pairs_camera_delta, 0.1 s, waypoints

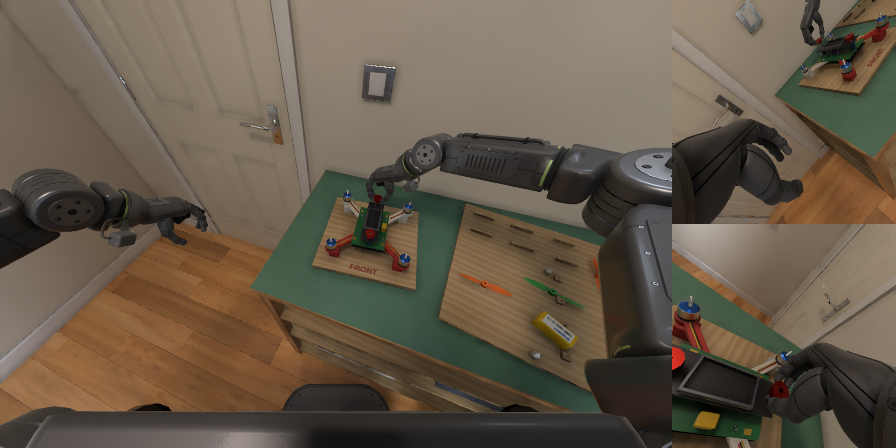R 120 -75 638, 0 64 77, -82 -44 37, 18, tips 13 24 104, 20 54 106, 5 55 105, -8 36 47, -18 35 43. L -316 20 490, 0 64 77, -50 67 -56, 32, tips 13 -17 104, 20 -62 105, 5 -62 105, -8 -34 55, -18 -32 50. Base. Head 0 50. Camera 561, 0 -64 -77

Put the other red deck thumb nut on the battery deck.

R: position x=+0 y=+3 z=+3 grip=-15 thumb thumb_x=+1 thumb_y=+11 thumb_z=-3 index index_x=-1 index_y=-5 index_z=-1 middle middle_x=+0 middle_y=-6 middle_z=-2 ring ring_x=+0 ring_y=-1 ring_z=+0 little little_x=+0 little_y=+0 little_z=+0 | L: position x=-1 y=-1 z=+0 rotation rx=-0.2 ry=+0.5 rz=+0.4 grip=-1 thumb thumb_x=+0 thumb_y=+0 thumb_z=+0 index index_x=+0 index_y=+0 index_z=+0 ring ring_x=+0 ring_y=+0 ring_z=-1 little little_x=+0 little_y=+0 little_z=-1 | base forward=+0 left=+0 turn_left=+0.0 | head pan=-0.3 tilt=+0.0
